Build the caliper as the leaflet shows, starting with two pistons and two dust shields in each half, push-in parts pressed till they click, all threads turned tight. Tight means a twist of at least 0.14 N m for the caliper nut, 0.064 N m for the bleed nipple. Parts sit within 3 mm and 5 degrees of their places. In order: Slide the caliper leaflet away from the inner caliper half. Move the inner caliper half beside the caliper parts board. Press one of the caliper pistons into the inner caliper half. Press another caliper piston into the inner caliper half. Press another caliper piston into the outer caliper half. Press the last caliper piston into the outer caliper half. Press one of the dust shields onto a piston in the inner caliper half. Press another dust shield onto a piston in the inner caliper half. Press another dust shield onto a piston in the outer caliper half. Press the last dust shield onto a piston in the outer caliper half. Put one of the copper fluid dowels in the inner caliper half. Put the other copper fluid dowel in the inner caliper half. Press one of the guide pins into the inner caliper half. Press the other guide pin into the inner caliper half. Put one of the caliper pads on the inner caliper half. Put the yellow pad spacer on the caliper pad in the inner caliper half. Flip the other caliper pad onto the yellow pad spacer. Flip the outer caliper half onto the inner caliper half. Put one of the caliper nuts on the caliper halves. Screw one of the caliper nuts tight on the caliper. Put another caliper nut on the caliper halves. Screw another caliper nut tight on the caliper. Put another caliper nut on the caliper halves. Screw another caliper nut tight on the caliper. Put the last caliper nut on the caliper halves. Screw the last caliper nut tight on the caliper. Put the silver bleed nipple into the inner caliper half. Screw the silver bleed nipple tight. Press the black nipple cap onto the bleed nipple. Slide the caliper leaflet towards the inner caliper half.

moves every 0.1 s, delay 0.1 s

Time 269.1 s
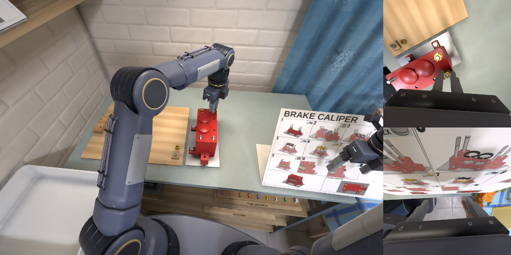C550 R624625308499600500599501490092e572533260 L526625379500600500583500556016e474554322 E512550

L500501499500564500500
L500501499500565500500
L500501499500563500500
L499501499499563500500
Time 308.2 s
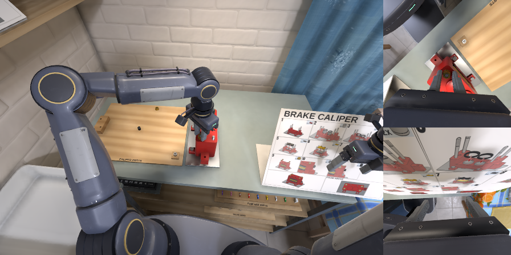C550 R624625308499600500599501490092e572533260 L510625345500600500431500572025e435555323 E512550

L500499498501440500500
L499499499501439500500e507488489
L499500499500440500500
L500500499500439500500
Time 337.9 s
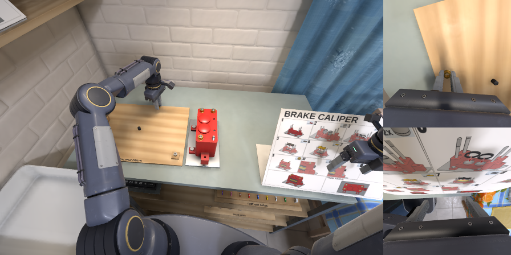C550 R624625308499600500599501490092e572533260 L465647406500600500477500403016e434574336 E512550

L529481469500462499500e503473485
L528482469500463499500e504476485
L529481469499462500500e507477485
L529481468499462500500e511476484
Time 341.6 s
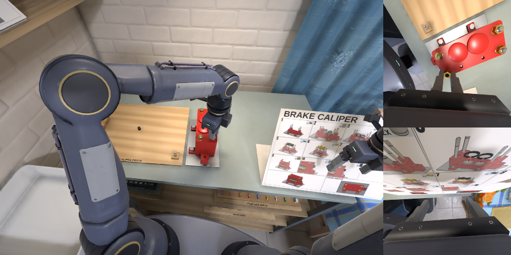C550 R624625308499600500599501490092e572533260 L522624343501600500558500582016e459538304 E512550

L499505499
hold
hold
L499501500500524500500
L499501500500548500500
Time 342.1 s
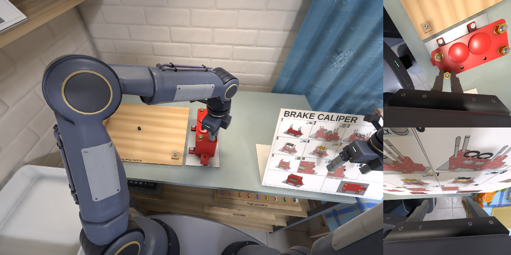C550 R624625308499600500599501490092e572533261 L522625343501600500559500580016e459539305 E512550

L499501500500560500500
L499501500500561500500
L499501499500562500500e491509514
L499501499500562500500
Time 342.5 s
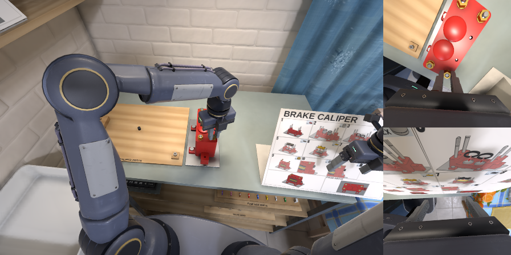C550 R624625308499600500599501490092e572533261 L522625344500600500599500511016e456541309 E512550

L499501499500562500500
L499501499500562500500
L499501499500562500500
L499501499500562500500
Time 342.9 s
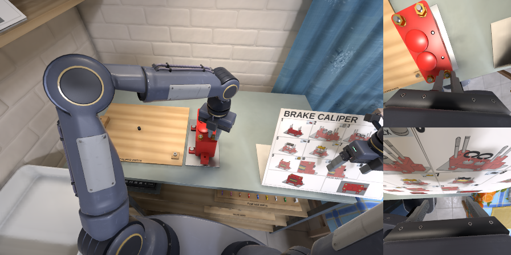C550 R624625308499600500599501490092e572533260 L522625343500600500572500431016e453544314 E512550

L499501499500562500500e492511514
L499501499500562500500
L499501499500561500500
L499501499500562500500
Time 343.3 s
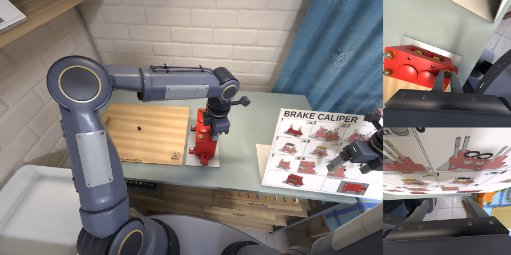C550 R624625308499600500599501490092e572533260 L522625343500600500483500402016e450548319 E512550

L499501499500561500500e492514514
L498500499500563500500
L498500500500561500500
L498500500500562500500
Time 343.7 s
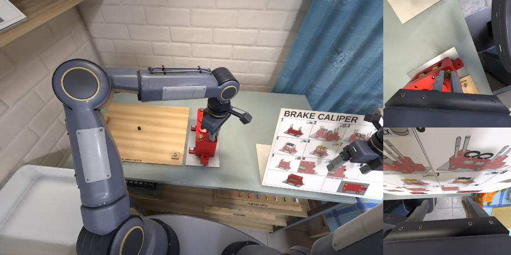C550 R624625308499600500599501490092e572533260 L522625343500600500420500440016e447553324 E512550

L498500500500562500500
L498500500500561500500e494517515
L499500500500561500500
L499500500500561500500
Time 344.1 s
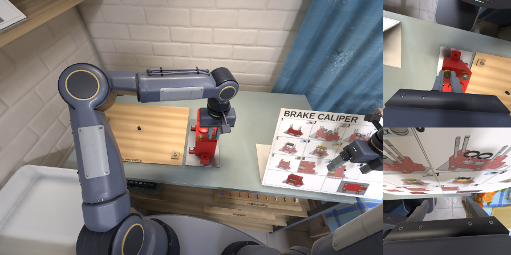C550 R624625308499600500599501490092e572533260 L522625343500600500403500522016e445560329 E512550

L499500500500561500500
L499500500500558500510e497519513
L499500500500536500509
L499500500500515500500
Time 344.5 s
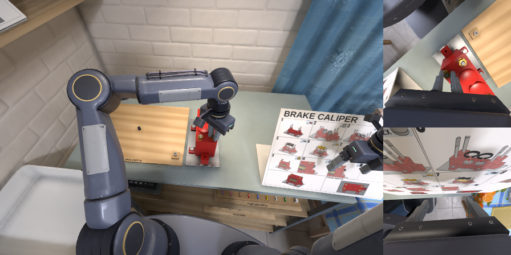C550 R624625308499600500599501490092e572533260 L522625343500600500450500587016e444566334 E512550

hold
L499499499500496500500
L499499499500476500500
L500499499500454500500
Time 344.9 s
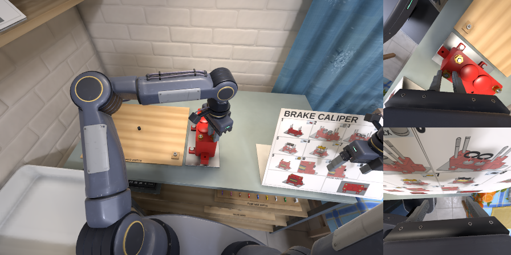C550 R624625308499600500599501490092e572533260 L522625343500600500444500583025e444565333 E512550

L500499499500441500500
L499499498500439500500e503485489
L499499499500438500500
L500500499500438500500
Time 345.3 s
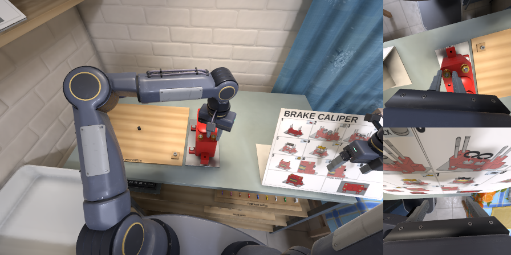C550 R624625308499600500599501490092e572533260 L522625343500600500401500512025e445558328 E512550

L500500499501439500500
L500499499501439500500e505487489
L499499499500439500500
L499499499500438500500
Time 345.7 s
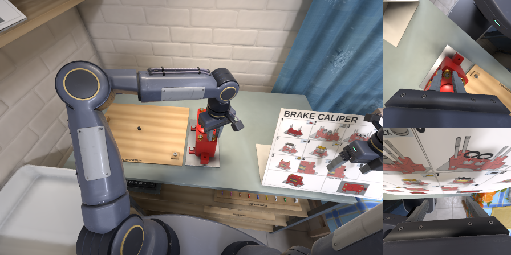C550 R624625308499600500599501490092e572533260 L522625343499600500427500432025e448552323 E512550

L499499499500439500500
L499499499500439500500
L499500500500438500500
L500499499501439500500e506492490
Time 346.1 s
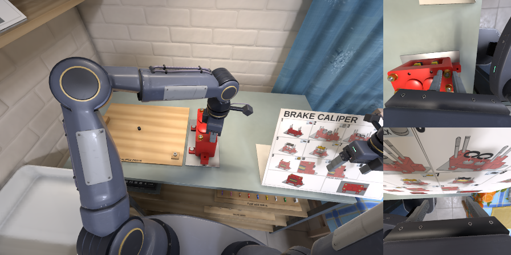C550 R624625308499600500599501490092e572533260 L522625343500600500494499400025e451547318 E512550

L500499499501438500500
L499500499500439500500
L499499499500439500500
L499499499500439500500
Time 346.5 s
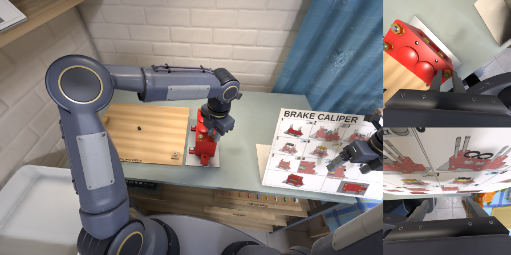C550 R624625308499600500599501490092e572533260 L522625343500600500573500432025e453544313 E512550

L499499499500439500500
L499499500500439499500
L499499499500438500500
L499500499500439500500e507495492
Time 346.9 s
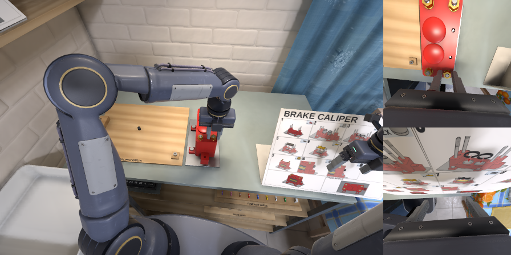C550 R624625308499600500599501490092e572533260 L522625343500600499597500523025e457540308 E512550

L500500499501439500500
L499500499501443500475
L499499499500463500500
L499499499500485500500
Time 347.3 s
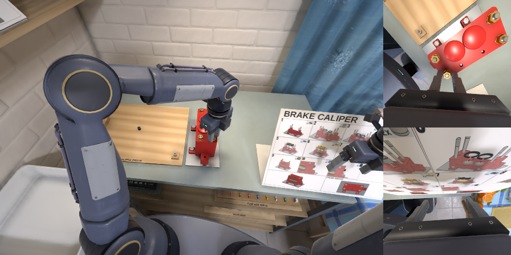C550 R624625308499600500599501490092e572533260 L522625343500600500557500582025e459539305 E512550

hold
hold
hold
hold
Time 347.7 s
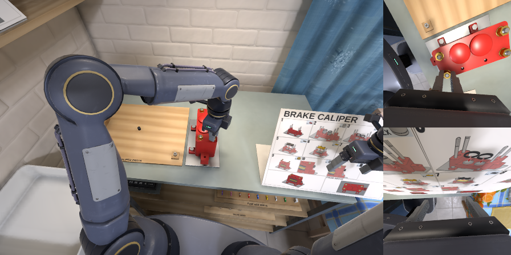C550 R624625308499600500599501490092e572533260 L522625343500600500554500584016e460538304 E512550

hold
L499499499500524500500
L499499499500548500500
L499499499500560500500
L499499499500561500500e490508514
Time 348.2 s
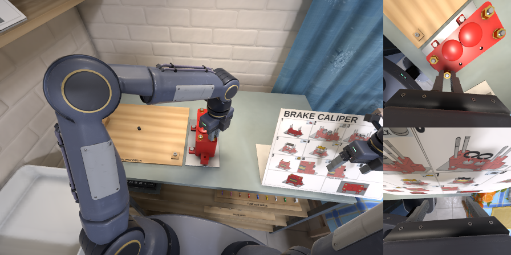C550 R624625308499600500599501490092e572533260 L522625343500600500594500535016e458540307 E512550

L499499499500561500500
L499499499500562500500
L499499499500560500500
L499499499500560500500
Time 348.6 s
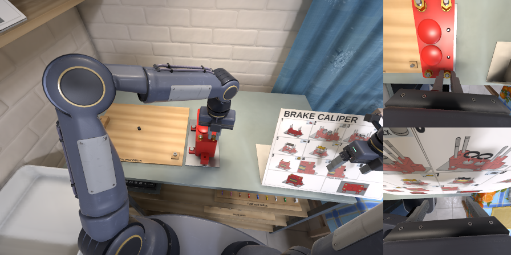C550 R624625308499600500599501490092e572533260 L522625343500600500587500450016e454543312 E512550

L499499499500560500500
L499499499500561500500
L499499499500561500500e492512514
L499499499500560500500
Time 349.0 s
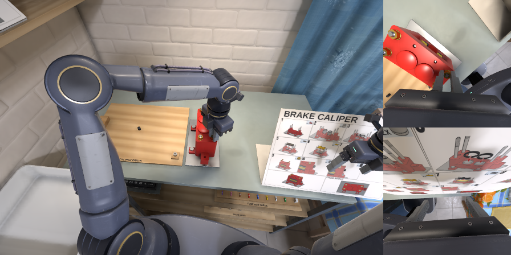C550 R624625308499600500599501490092e572533260 L522625343500600500530500405016e451546316 E512550

L499499500500562500500
L499499500500561500500
L498499500500562500500
L499499500500562500500
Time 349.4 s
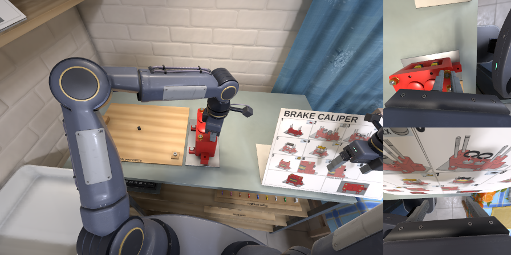C550 R624625308499600500599501490092e572533260 L522625343500600500436500423016e448551321 E512550

L499499500500560500500e494514515
L499499500500560500500
L499499500500561500500
L499499500500560500500
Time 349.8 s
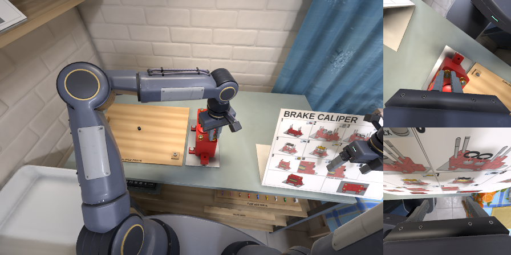C550 R624625308499600500599501490092e572533260 L522626343500600500400500497016e446556327 E512550

L499499500500561500500e495518514
L499499500500562500500
L499499500500562500500
L499499500500557500510
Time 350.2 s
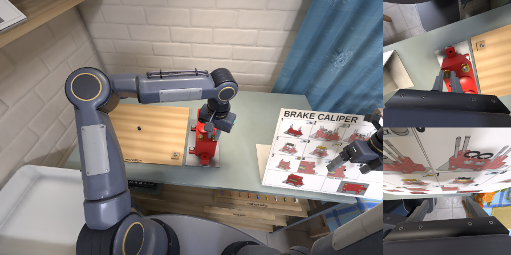C550 R624625308499600500599501490092e572533260 L522625343500600500434500575016e444563332 E512550

L499499500500537500509
hold
L499499500500503500500
hold
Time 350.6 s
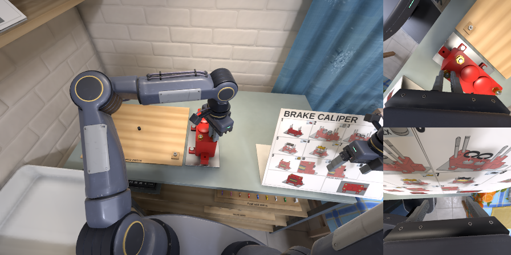C550 R624625308499600500599501490092e572533260 L522625343500600500452500588025e444565334 E512550

hold
L499500498500495500500e500502501
L500500499500475500500e500496497
L499500499500453500500
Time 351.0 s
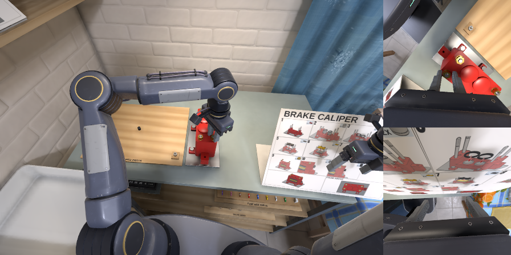C550 R624625308499600500599501490092e572533260 L522626343500600500440500580025e444565333 E512550

L500499499501442500500
L499499498501440500500e503484488
L499499499500439500500
L499499499500438500500
